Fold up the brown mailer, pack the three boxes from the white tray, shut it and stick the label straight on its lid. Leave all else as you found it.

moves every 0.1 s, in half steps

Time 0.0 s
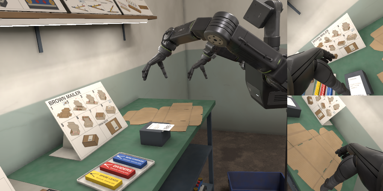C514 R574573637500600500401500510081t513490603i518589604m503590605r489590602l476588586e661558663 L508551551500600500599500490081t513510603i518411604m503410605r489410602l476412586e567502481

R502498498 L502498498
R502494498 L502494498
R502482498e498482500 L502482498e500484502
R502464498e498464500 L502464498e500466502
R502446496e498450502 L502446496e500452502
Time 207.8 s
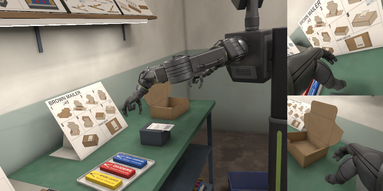C514 R578595681468588464406477527046t512510604i520568605m505569605r492534556l482533550e684539685 L476594552500600501598500521056t513494605i520426606m505426605r492467555l482467549e528535488

L455512354498436502500
L477524349500438502500
L495534344500440502500
L506540342498440500500
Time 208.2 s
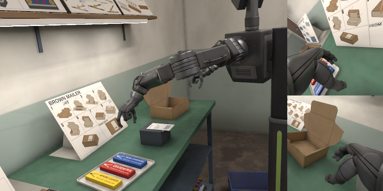C514 R578595681468588464406477527046t512510604i520568605m505569605r492534556l482533550e684539685 L471598527500600501585500553058t512496604i520426606m505426605r492467556l482467550e533530482

L512544342498442500500
L511546344498444500500
L509550356498452500500
L504554372500460500500
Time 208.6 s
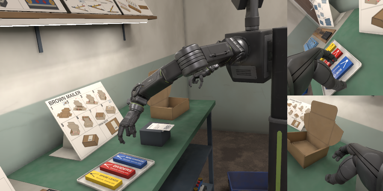C514 R578595681468588464406477527046t512510604i520568605m505569605r492534556l482533550e684539685 L473605506500600500567500574058t512496604i520426606m505426605r492467556l482467550e538526477

L499552404500474500500
L497544432
L498526462
hold
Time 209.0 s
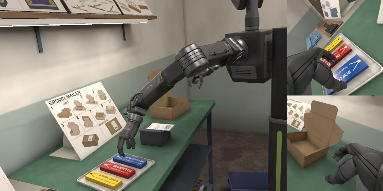C514 R577595681469588464406477527046t512510604i520568605m505569605r492534556l482533550e683539685 L472613492500600501558499581058t512496604i520426606m505426605r492467556l482467550e539526477

hold
L502500498
hold
hold
L502518498
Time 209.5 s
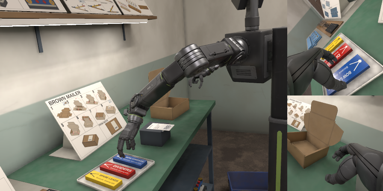C514 R578595681469588464406477527046t512510604i520568605m505569605r492534556l482533550e683539685 L472613492500600500558500581058t512496604i520426606m505426605r492467556l482467550e539526477

L504536496
L504544496
L502542498
L502532498
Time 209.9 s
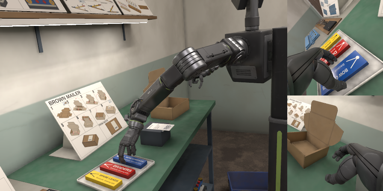C514 R577595681469588464406477527046t512510604i520568605m505569605r492534556l482533550e683539685 L472620491500600500558500581058t512496604i520426606m505426605r492467556l482467550e537529478

L502524500t500497500i500501500m501503500
L504512500t500491500i500507500m501508500
L504506502t500488500i500511500m500512500
L506502502t500490500i500511500m500510500
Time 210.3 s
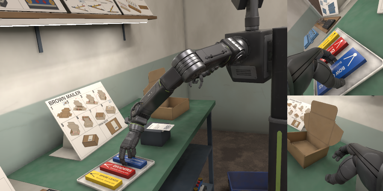C514 R578595681468588464406477527046t512510604i520568605m505569605r492534556l482533550e684539685 L472623491500600500558500581042t512488605i520433606m505433605r492467556l482467550e536531479

L504500504t500497500i500504500m500502500
Lt500497499m500502499
Lt501488498i500505499m500505498r500500498l501500498
Lt502480496i499509498m499510497
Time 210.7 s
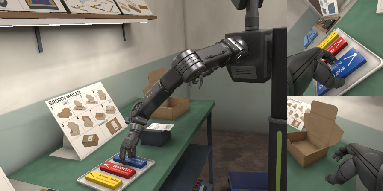C514 R578595681469588464406477527046t512510604i520568605m505569605r492534556l482533550e683539685 L473623492500600500558500581041t513488604i520434606m506434605r492467555l482467549e536531479

Lt502479496i499510498m499510497r500500497
Lt502478495i499511498m500512497l500500498
Lr500500498
Lm500511498r500500498l500500498
Lt501479496r500500498l501500498
L504496500
Lr500500498l500499498
